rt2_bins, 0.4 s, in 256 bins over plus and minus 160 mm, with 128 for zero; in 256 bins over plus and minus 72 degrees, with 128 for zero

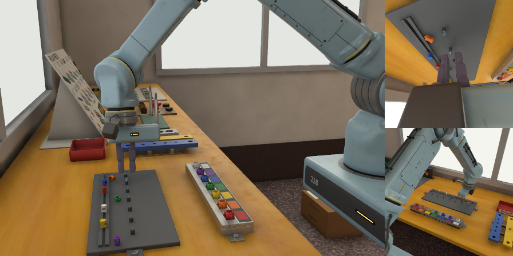R 608 -83 46, 0 16 -99, -100 4 0, 11. Base. Camera 626 693 321, -20 -95 -24, -98 21 -1

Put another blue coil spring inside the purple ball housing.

0 128 128 120 128 128 128 216 128 128 128
